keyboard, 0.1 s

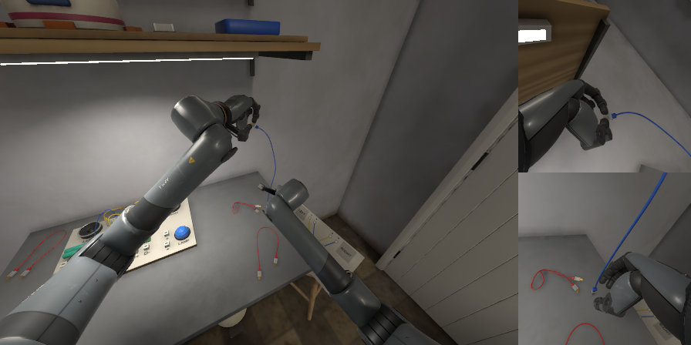R 53 515 487, -34 93 11, 36 2 93, 28, tips 17 24 123, 26 69 125, 6 69 124, -13 40 66. L -22 191 516, 27 75 61, -32 67 -67, 0, tips 17 -33 108, 25 -55 109, 6 -44 66, -14 -43 58. Base. Head 0 36. Camera 1471, 0 59 81, 100 0 0

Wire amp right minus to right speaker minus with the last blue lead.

R> a3 f1 s1 x1
